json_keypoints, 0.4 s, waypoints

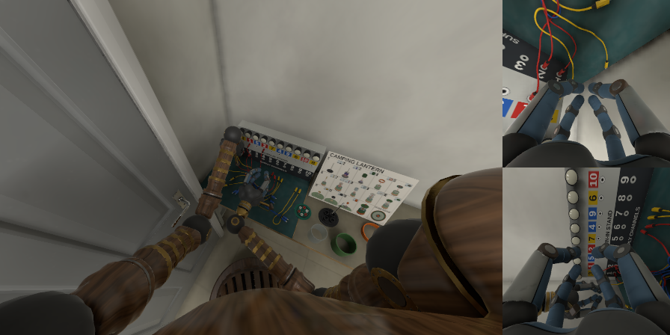R 563 -155 215, 81 -59 -1, 41 58 -70, 35, tips 0 -27 179, 28 0 179, 0 27 179, -27 0 179. L 797 -20 170, 47 5 -88, -70 63 -33, 19, tips 0 19 179, 19 0 178, 0 -19 179, -19 0 178. Base. Head -10 54. Camera 106 -15 945, 57 -11 -81, -18 -98 0
{"right": {"points": [466.0, -83.8, 216.7, 551.3, -170.8, 234.9, 574.2, -138.9, 195.9], "thumb": [0.0, -27.4, 179.0], "index": [27.7, 0.1, 178.9], "middle": [0.3, 27.4, 179.1], "ring": [-27.5, 0.1, 178.9]}, "left": {"points": [740.5, -26.1, 275.6, 783.2, -7.5, 163.4, 810.2, -32.1, 176.2], "thumb": [0.0, 19.0, 178.9], "index": [18.9, 0.1, 178.4], "middle": [0.0, -19.3, 179.1], "ring": [-19.2, -0.2, 178.3]}, "base": [0.0, 0.0, 0.000], "head": [-0.183, 0.948]}

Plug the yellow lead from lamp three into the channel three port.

{"right": {"points": [465.7, -82.4, 216.4, 550.7, -169.6, 235.0, 573.8, -137.9, 196.0], "thumb": [0.0, -27.1, 179.1], "index": [27.9, 0.1, 178.9], "middle": [0.3, 27.1, 179.2], "ring": [-27.2, 0.1, 178.9]}, "left": {"points": [785.1, 49.5, 155.9, 843.7, 73.3, 52.1, 869.7, 50.5, 68.7], "thumb": [0.0, 18.5, 178.7], "index": [19.2, 0.1, 178.6], "middle": [0.0, -19.1, 178.4], "ring": [-19.9, 0.1, 179.5]}, "base": [-0.2, 0.1, 0.000], "head": [-0.182, 0.947]}
